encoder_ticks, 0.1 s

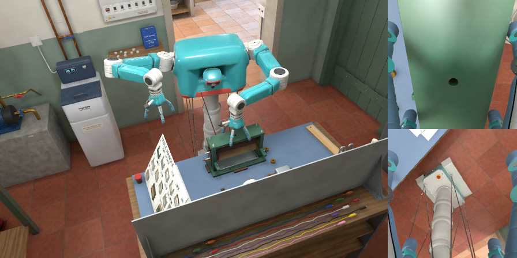R joints 92 81 -72 112 -71 96 40, 400 -323 354, -1 -2 -100, -98 -22 1, 126, tips 0 -73 123, 72 0 123, 0 72 123, -72 0 123. L joints 85 27 -72 77 -92 89 -56, 500 54 215, 1 0 -100, -54 -84 0, 126, tips 0 73 123, 73 0 123, 0 -73 123, -73 0 123. Torso joints 565. Base. Camera 1588 -206 1292, -74 3 -67, 12 99 -8
3093,2970,1233,3326,1243,3138,2499,126,0,-73,123,72,0,123,0,72,123,-72,0,123,3020,2355,1227,2921,998,3064,1407,126,0,73,123,73,0,123,0,-73,123,-73,0,123,565,0,0,2048

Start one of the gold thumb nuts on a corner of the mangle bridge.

3058,3032,1251,3385,1244,3122,2353,107,0,-59,123,60,0,123,0,60,123,-59,0,123,3059,2331,1242,2879,1020,3091,1398,126,0,73,123,73,0,123,0,-73,123,-73,0,123,565,0,0,2048
